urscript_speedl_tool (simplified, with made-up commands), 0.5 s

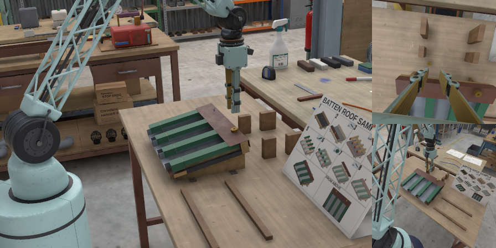R 145 664 1765, 0 100 0, 24 0 -97, 38. Base. Camera 816, -2 38 92, 100 6 0

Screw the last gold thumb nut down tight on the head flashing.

speedl(in_tool([0.019, -0.049, 0.156, 0.00, 0.00, -0.07]), a=5)
rq_move(199)
set_base([0.000, 0.000, 0.000])
